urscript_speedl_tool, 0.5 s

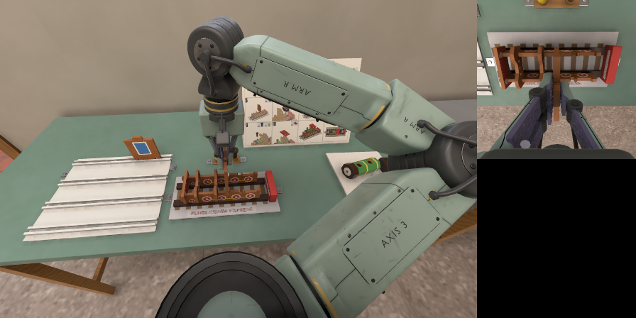R -33 339 308, 0 100 0, 100 1 7, 8. Base. Head -5 48. Camera 500, 0 74 67, 100 0 0

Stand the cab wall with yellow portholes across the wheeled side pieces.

speedl(in_tool([-0.001, 0.002, 0.004, 0.00, 0.00, 0.00]), a=5)
rq_move(236)
set_base([0.000, 0.000, 0.000])
set_head([0.00, 0.00])
